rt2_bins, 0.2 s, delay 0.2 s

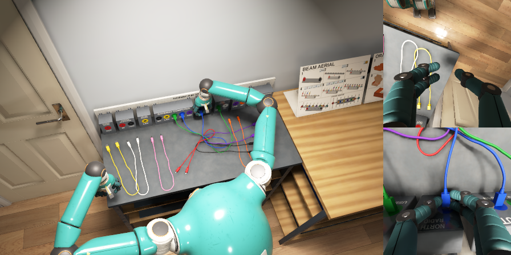R 571 -278 73, 6 4 -100, 28 96 5, 12, tips 0 -17 145, 12 13 146, -12 12 146. L 381 328 147, 1 -1 -100, 0 100 -1, 27, tips 0 23 146, 12 -21 147, -12 -21 147. Base. Camera -161 270 1384, 44 -29 -85, -53 -85 2

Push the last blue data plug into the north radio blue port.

0 124 127 126 127 132 139 220 128 128 128 128 128 128 128 128 128 128 128 128 128 128 128 201 128 128 128 128 128 128 128 128 128 128 128 128
